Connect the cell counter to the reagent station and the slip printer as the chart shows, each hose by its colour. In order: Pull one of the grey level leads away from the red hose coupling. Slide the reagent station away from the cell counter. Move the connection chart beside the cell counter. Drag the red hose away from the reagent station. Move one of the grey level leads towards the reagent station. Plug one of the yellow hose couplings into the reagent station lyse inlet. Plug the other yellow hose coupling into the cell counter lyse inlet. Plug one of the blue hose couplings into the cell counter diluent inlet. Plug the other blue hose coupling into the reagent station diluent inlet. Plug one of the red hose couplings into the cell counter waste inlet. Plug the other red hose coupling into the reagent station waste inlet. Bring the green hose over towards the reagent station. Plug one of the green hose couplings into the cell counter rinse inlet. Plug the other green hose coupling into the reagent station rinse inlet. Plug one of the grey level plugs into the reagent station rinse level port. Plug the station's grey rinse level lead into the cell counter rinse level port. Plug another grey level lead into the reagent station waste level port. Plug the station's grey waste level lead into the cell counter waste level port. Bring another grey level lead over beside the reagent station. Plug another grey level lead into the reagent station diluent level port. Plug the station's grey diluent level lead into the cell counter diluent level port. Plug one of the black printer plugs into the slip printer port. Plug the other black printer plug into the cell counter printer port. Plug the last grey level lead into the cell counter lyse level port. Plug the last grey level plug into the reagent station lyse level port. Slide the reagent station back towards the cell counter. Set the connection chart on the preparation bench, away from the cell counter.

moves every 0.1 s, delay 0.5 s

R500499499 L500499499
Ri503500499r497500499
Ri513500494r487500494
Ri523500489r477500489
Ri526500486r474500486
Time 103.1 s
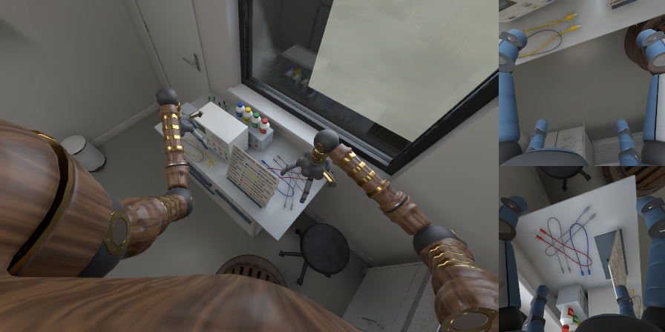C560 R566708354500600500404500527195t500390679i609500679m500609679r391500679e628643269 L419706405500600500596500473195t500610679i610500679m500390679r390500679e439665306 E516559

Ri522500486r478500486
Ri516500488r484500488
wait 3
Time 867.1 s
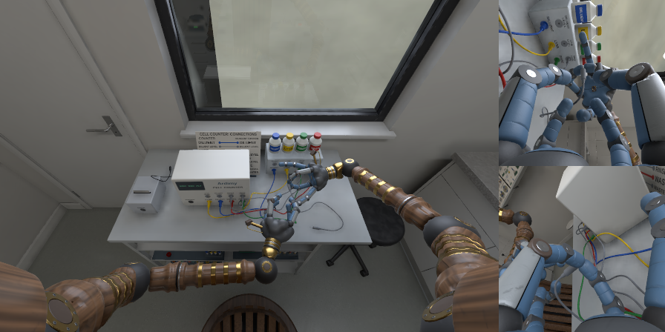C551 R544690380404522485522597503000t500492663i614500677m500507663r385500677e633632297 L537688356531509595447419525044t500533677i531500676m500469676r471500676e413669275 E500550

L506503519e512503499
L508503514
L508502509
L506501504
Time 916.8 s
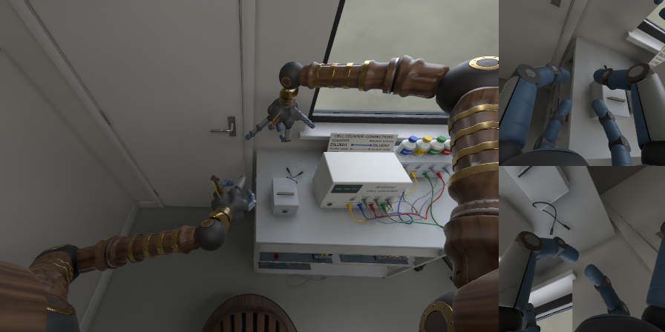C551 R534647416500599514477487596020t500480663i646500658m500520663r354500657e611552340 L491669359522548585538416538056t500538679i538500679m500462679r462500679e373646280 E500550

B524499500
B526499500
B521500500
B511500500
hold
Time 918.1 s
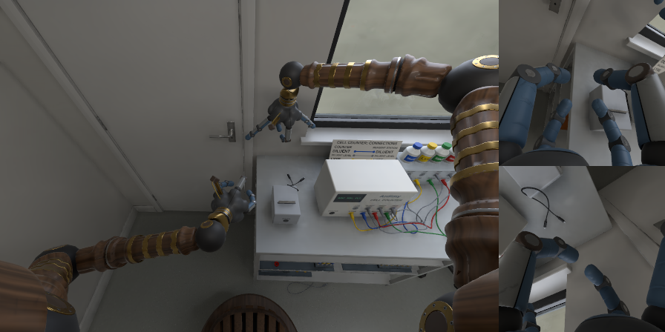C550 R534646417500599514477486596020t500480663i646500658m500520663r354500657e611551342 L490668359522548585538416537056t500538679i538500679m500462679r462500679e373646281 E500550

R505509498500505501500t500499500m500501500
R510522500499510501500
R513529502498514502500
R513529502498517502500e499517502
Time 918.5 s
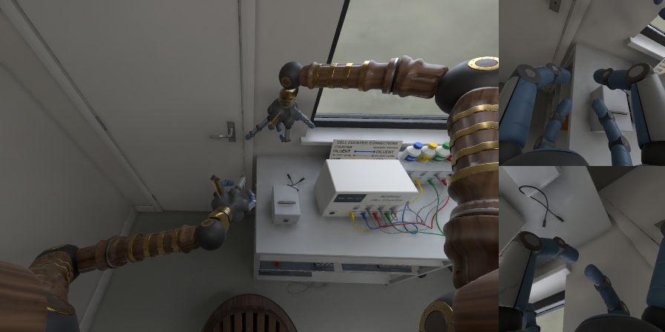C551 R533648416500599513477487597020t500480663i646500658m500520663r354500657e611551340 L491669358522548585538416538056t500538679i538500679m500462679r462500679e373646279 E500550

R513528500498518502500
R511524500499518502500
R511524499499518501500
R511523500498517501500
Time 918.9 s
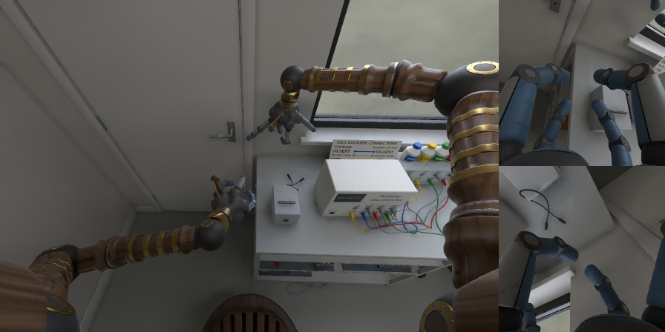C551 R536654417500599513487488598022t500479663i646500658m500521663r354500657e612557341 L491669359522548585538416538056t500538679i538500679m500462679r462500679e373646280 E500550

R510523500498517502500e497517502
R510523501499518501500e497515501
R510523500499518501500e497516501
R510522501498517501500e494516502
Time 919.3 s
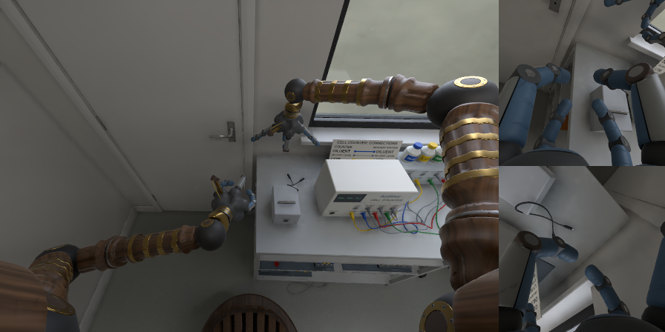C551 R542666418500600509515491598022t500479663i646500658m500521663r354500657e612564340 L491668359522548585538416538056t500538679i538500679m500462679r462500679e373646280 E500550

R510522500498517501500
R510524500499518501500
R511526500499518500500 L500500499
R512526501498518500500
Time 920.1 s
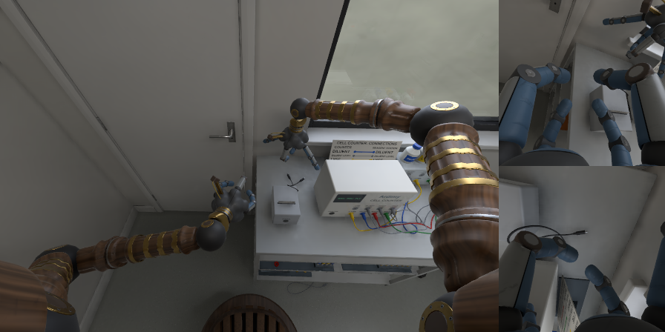C551 R551688419500600503565498576022t500479663i646500658m500521663r354500657e611578341 L490669359522548585538416538056t500538679i538500679m500462679r462500679e373646280 E500550

R502513499500502500500
hold
hold
hold
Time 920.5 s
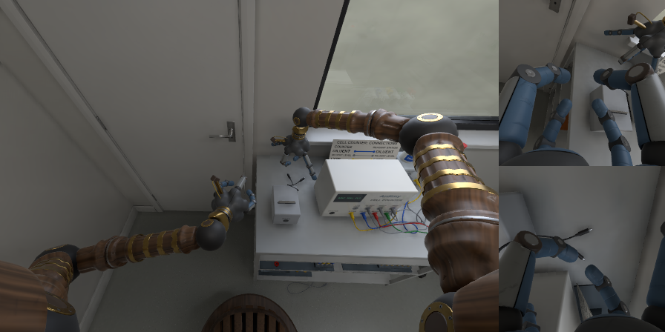C551 R556701419500600500582500557022t500479663i646500658m500521663r354500657e608587340 L490669359522548585539416538056t500538679i538500679m500462679r462500679e373646280 E500550

hold
hold
R499499499
hold
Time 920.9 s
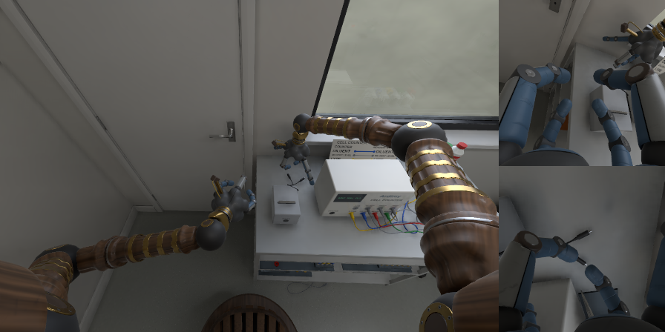C551 R556706420500600500584500554022t500479663i646500658m500521663r354500657e607589340 L491668359522548585538416538056t500538679i538500679m500462679r462500679e373646280 E500550

R499498499
hold
hold
hold
R500508502
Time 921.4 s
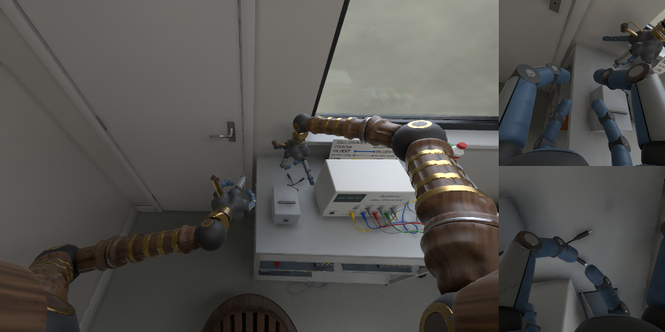C551 R556706420500600500584500555022t500479663i646500658m500521663r354500657e607589341 L490669359522548585539416538056t500538679i538500679m500462679r462500679e373646280 E500550

R499517505
R498528507501499500500
R498535509501498500500
R499538506e470529502
R499536503501499500500e471526501
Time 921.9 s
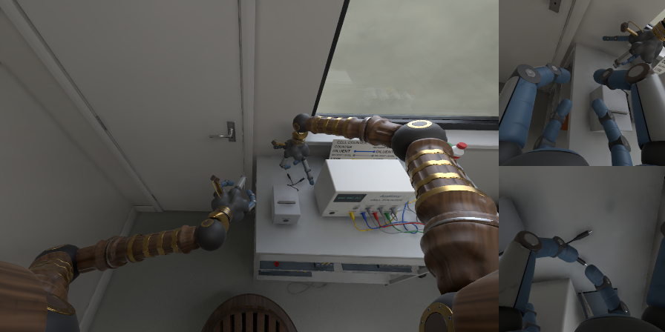C551 R556706420500600500584500555022t500479663i646500658m500521663r354500657e606590341 L490668359522548585539416538056t500538679i538500679m500462679r462500679e373646280 E500550

R500528501
R500519499
R500509499
hold
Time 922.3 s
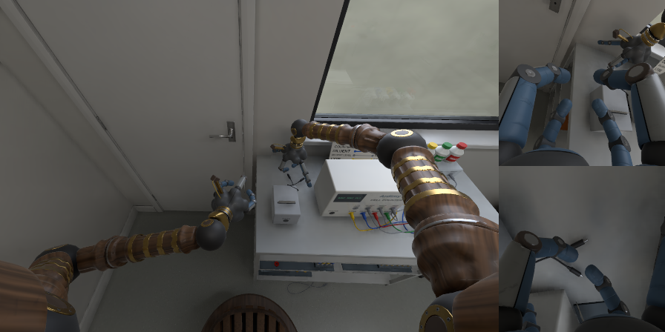C551 R555719424500600499583501556022t500479663i646500658m500521663r354500657e596601341 L490669359522548585539416538056t500538679i538500679m500462679r462500679e373646280 E500550

hold
Rt500503500m500498500
Rt500505500m500495500
Rt500505500
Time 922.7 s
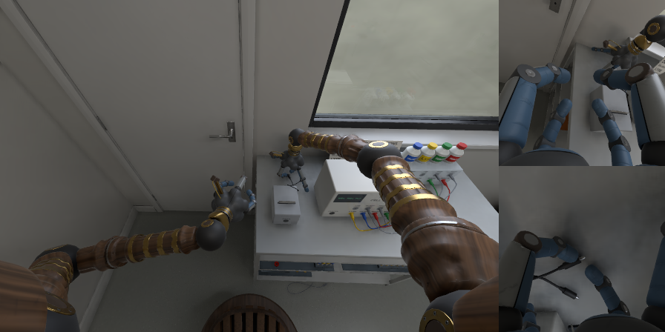C551 R555731424500600500583500556022t500479663i646500658m500521663r354500657e591608341 L491669359522548585538416538056t500538679i538500679m500462679r462500679e373646280 E500550

Rt500505500m500495500
Rt500505500m500495500
Rt500505500m500495500
Rt500505500m500495500
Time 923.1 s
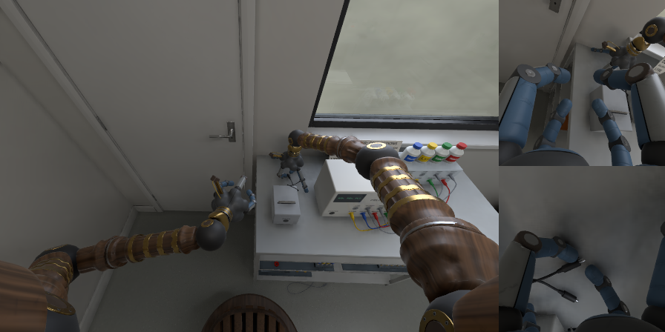C551 R555731425500600500583500557020t500480663i646500658m500520663r354500657e591608341 L491669359522548585538416538056t500538679i538500679m500462679r462500679e373646280 E500550

Rt500501499m500499499
Rt500505495i498500502m500491493r503500503
Rt500511490i495500505m500482485r507500506
Rt500515487i491500508m500478480r507500506
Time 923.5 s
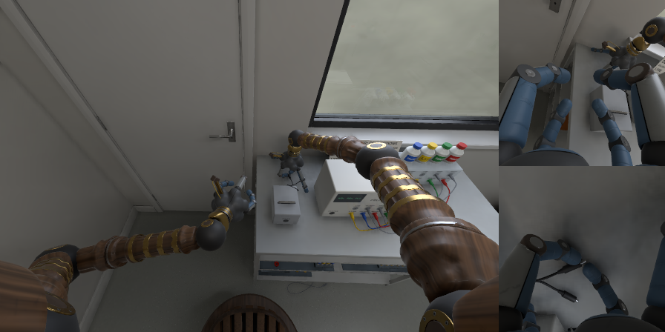C551 R555731425500600500583500557008t500487663i646500658m500514663r354500657e591608341 L491669359522548585538416538056t500538679i538500679m500462679r462500679e373646280 E500550

Rt500514488i491500507m500480483r508500506
Rt500510492i492500506m501486489r508500506
Rt500507495i492500506m501491494r508500506
Rt500506496i492500505m501492495r508500505
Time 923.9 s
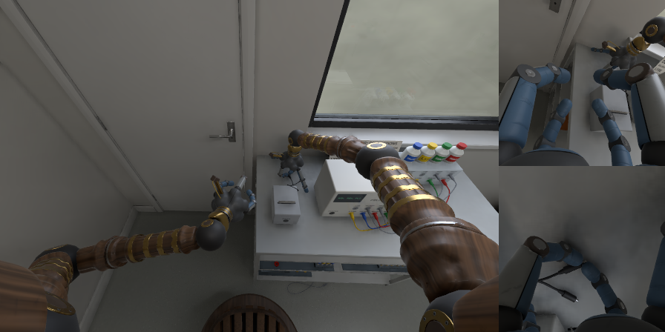C551 R555731425500600500583500556004t500489662i645500658m500512662r355500658e591608341 L491669359522548585538416538056t500538679i538500679m500462679r462500679e373646280 E500550

R500498499t500508494i492500505m501490493r508500505
R500496499t500509492i492500505m501487490r508500505
R500492498t500510491i492500505m501485488r508500505
R501487498t500512490i492500505m500483486r508500505
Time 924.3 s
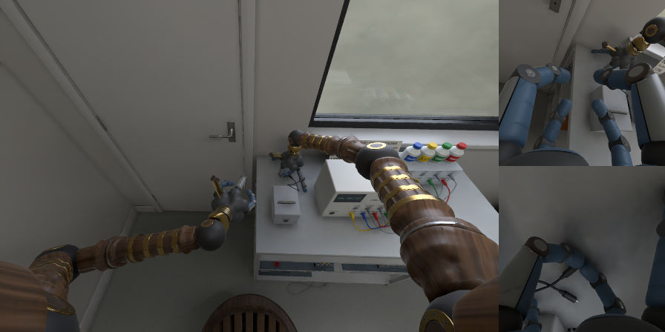C551 R555731425500600500583500557000t500491661i636500666m499509660r363500665e591608341 L491669359522548585538416538056t500538679i538500679m500462679r462500679e373646280 E500550

R501481499t500509492i493500504m500488490r508500505
R500478499t500505495i494500503m501493495r509500504
R499485498r507500503
hold
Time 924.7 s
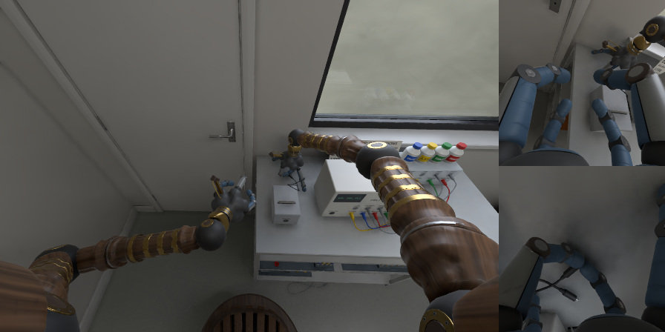C551 R555730425500600500582500557000t500491662i629500670m500509661r370500670e592606341 L491669359522548585538416538056t500538679i538500679m500462679r462500679e373646280 E500550

Rt500505496i498500501m500493495r503500501
hold
R501497499t500506496i498500501m500491494
R501487499t500507495m500490493e499491504
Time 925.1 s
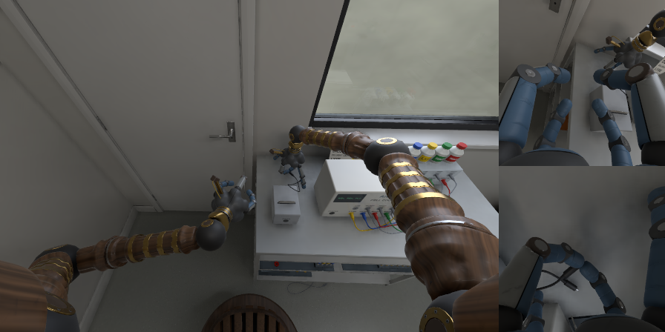C551 R555723425500600501582500557000t500491662i621500675m500509661r381500676e596602341 L490669359522548585538416538056t500538679i538500679m500462679r462500679e373646280 E500550

R501475499i499500500
R500466499t500508494m500488491
R500462499499500500500i499500500m500489491
R501460499t500509493i498500500m500487490e508477502
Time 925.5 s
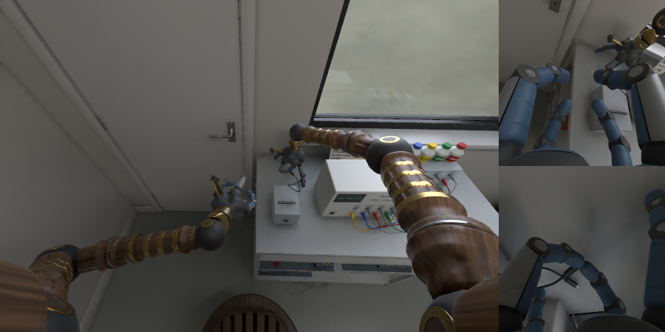C551 R555722424500600500582500557000t500491661i619500676m500509661r384500677e596602341 L491669359522548585538416538056t500538679i538500679m500462679r462500679e373646280 E500550

R502460498499501500500t500511491m500484487e508476502
R503460497t500512489m500481484e509478500
R503460497499502500500t500514488m500479481e508479500
R504461497500503500500t500515486m500476478e508479500
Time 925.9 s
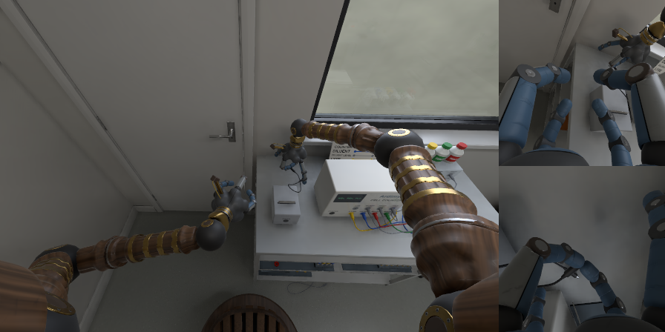C551 R555711425500600501582500557000t500492662i617500677m500510662r385500677e602593342 L491669359522548585538416538056t500538679i538500679m500462679r462500679e373646280 E500550

R505461497500504500500t500516485m500475477e508479499
R505460496499504500500e507478498
R505461495499503500500e507481498
R505461495499503500500e507480497 Le500501501
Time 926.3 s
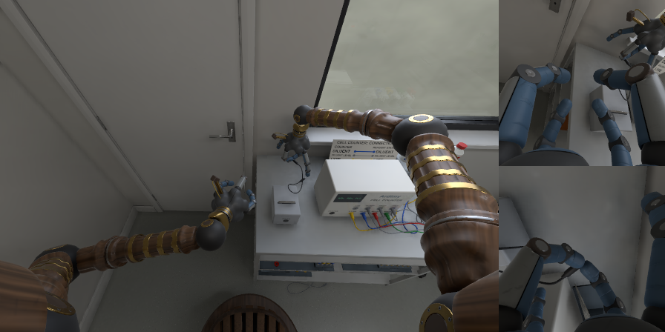C551 R556694424500600500583500556000t500492662i615500677m500510662r385500677e608581341 L491669359522548585538416538056t500538679i538500679m500462679r462500679e373646280 E500550

R505461495499504500500e506479496
R506459496500504500500e505478497
R504462495500503500500e505481496
R505461496500504500500e505479495
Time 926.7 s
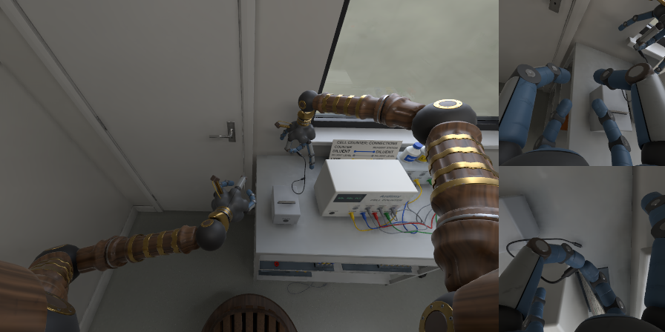C551 R559677423500600500586500551000t500492662i615500677m500509662r385500677e614570340 L490669359522548585538416538056t500538679i538500679m500462679r462500679e373647280 E500550

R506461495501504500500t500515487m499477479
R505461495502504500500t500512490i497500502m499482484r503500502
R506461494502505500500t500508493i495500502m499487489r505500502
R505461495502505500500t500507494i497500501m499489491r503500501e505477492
